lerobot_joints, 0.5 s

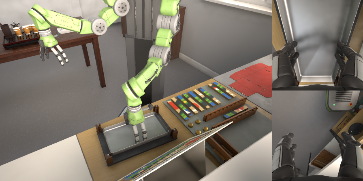R joints 35 -41 89 69 108 162 -17, 349 -386 235, 0 0 -100, 0 100 0, 126, tips 18 -74 147, 18 74 147, -18 74 147, -18 -74 147. L joints -1 -1 30 67 140 119 8, 499 188 39, 0 0 -100, 68 73 0, 110, tips 18 62 147, 18 -64 147, -18 -64 147, -18 61 149. Torso joints 743. Base. Camera 1004 442 721, -71 -34 -61, -41 91 -3
{"right_j1.pos": 35.3, "right_j2.pos": -40.9, "right_j3.pos": 89.4, "right_j4.pos": 69.1, "right_j5.pos": 107.9, "right_j6.pos": 161.7, "right_j7.pos": -17.4, "right_grip.pos": 100, "right_thumb_x.pos": 18.4, "right_thumb_y.pos": -73.8, "right_thumb_z.pos": 146.7, "right_index_x.pos": 18.4, "right_index_y.pos": 73.6, "right_index_z.pos": 146.7, "right_middle_x.pos": -18.4, "right_middle_y.pos": 73.6, "right_middle_z.pos": 146.7, "right_ring_x.pos": -18.4, "right_ring_y.pos": -73.6, "right_ring_z.pos": 146.7, "left_j1.pos": -1.2, "left_j2.pos": -0.9, "left_j3.pos": 30.0, "left_j4.pos": 67.4, "left_j5.pos": 139.5, "left_j6.pos": 119.3, "left_j7.pos": 7.8, "left_grip.pos": 87, "left_thumb_x.pos": 18.4, "left_thumb_y.pos": 61.5, "left_thumb_z.pos": 147.0, "left_index_x.pos": 18.4, "left_index_y.pos": -64.3, "left_index_z.pos": 147.5, "left_middle_x.pos": -18.4, "left_middle_y.pos": -64.4, "left_middle_z.pos": 147.5, "left_ring_x.pos": -18.4, "left_ring_y.pos": 61.5, "left_ring_z.pos": 148.5, "t1.pos": 743.3, "forward.pos": 0.0, "left.pos": 0.0, "turn_left.pos": 0.0}

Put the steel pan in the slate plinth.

{"right_j1.pos": 35.3, "right_j2.pos": -40.9, "right_j3.pos": 89.3, "right_j4.pos": 69.1, "right_j5.pos": 107.9, "right_j6.pos": 161.7, "right_j7.pos": -17.4, "right_grip.pos": 100, "right_thumb_x.pos": 18.4, "right_thumb_y.pos": -73.8, "right_thumb_z.pos": 146.7, "right_index_x.pos": 18.4, "right_index_y.pos": 73.6, "right_index_z.pos": 146.7, "right_middle_x.pos": -18.4, "right_middle_y.pos": 73.6, "right_middle_z.pos": 146.7, "right_ring_x.pos": -18.4, "right_ring_y.pos": -73.6, "right_ring_z.pos": 146.7, "left_j1.pos": -1.2, "left_j2.pos": -0.9, "left_j3.pos": 29.7, "left_j4.pos": 67.5, "left_j5.pos": 139.9, "left_j6.pos": 118.6, "left_j7.pos": 8.1, "left_grip.pos": 82, "left_thumb_x.pos": 18.4, "left_thumb_y.pos": 58.1, "left_thumb_z.pos": 147.0, "left_index_x.pos": 18.4, "left_index_y.pos": -57.4, "left_index_z.pos": 146.4, "left_middle_x.pos": -18.4, "left_middle_y.pos": -57.4, "left_middle_z.pos": 146.4, "left_ring_x.pos": -18.4, "left_ring_y.pos": 62.9, "left_ring_z.pos": 146.5, "t1.pos": 743.4, "forward.pos": 0.0, "left.pos": 0.0, "turn_left.pos": 0.0}
